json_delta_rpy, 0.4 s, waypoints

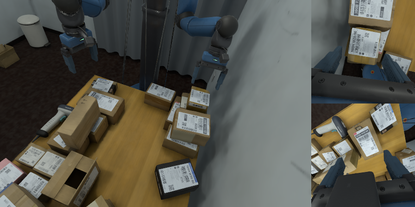R 567 -53 286, 1 1 -100, -96 27 -1, 94. L 413 420 245, 34 2 -94, 7 -100 0, 94. Camera 991 348 712, -63 -14 -77, -34 94 11

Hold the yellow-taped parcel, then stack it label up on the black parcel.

{"right": {"position": {"x": -0.2, "y": 0.1, "z": 0.1}}, "left": {"position": {"x": 6.3, "y": 1.3, "z": -19.1}, "rotation": {"roll": 0.0, "pitch": 0.1, "yaw": -0.1}}}
